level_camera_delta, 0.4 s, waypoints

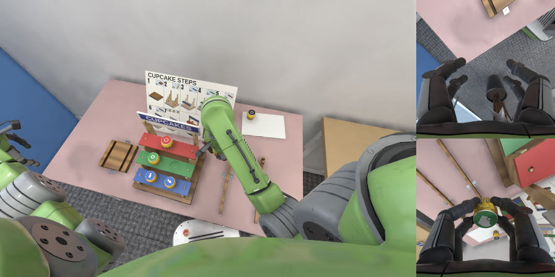R 39 615 285, 6 100 7, -72 0 69, 16, tips 18 -16 146, 18 16 146, -18 16 146, -18 -17 147. L -615 565 234, 0 100 0, 67 0 -74, 71, tips 18 44 146, 18 -43 146, -18 -44 147, -18 44 146. Base. Camera 831, 0 88 48, 100 0 0

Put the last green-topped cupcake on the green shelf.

R385518425498462500499t500501500i500499500m500499500r500500499 L500500500500500500501t500500500i500499500m500500500r500500500 B500500500
